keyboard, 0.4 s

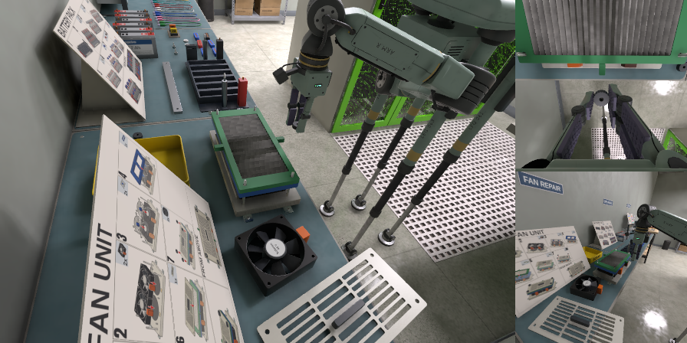R 139 380 575, -1 100 0, -31 0 95, 23. Base. Camera 513, 7 70 71, 100 -9 0

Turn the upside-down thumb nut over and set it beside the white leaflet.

> x8 B 81 22 0.0
